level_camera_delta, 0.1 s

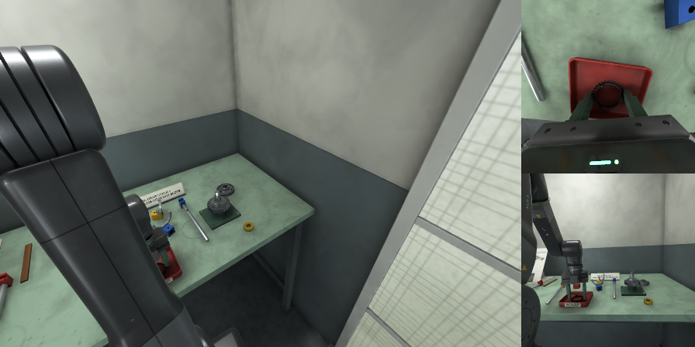R -307 595 379, 0 100 -1, 66 0 75, 57. Base. Camera 1470, 0 56 83, 100 0 0

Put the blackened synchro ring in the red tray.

R501507499500500500490 B500500500
